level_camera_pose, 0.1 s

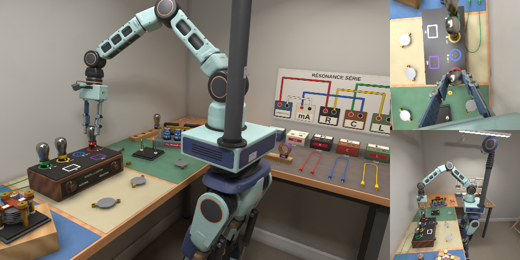R -413 366 1128, -6 98 -19, -94 1 33, 39. Base. Camera 536, 1 30 95, 100 -3 0
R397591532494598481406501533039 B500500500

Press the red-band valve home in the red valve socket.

R397593532494598481406500533028
